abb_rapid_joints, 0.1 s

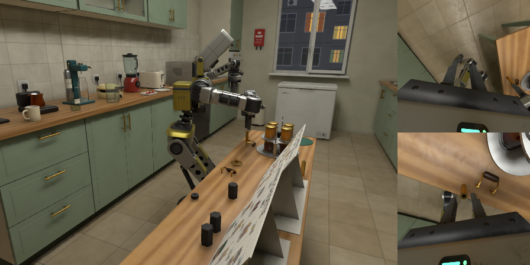R joints 80 18 -88 110 81 -92 76, 349 -7 99, 0 0 -100, 26 -97 0, 33. L joints 88 95 -58 125 -71 114 69, 268 390 273, 0 0 -100, 57 -82 0, 30. Torso joints 332. Base. Camera 166 -1697 557, -8 96 -29, 100 8 1
T_ROB_R: MoveAbsJ [80.5,18.1,-87.7,109.5,81.4,-92.4,76.3], vmax, fine, tool0;
T_ROB_R: g_MoveTo 32.8;
T_ROB_L: MoveAbsJ [88.1,94.6,-57.7,124.8,-71.3,114.4,69.1], vmax, fine, tool0;
T_ROB_L: g_MoveTo 30.5;
Set_torso [332.0];
Set_base [0.0,0.0,0.0];

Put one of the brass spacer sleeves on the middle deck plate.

T_ROB_R: MoveAbsJ [78.2,18.3,-89.6,108.9,78.4,-90.5,75.8], vmax, fine, tool0;
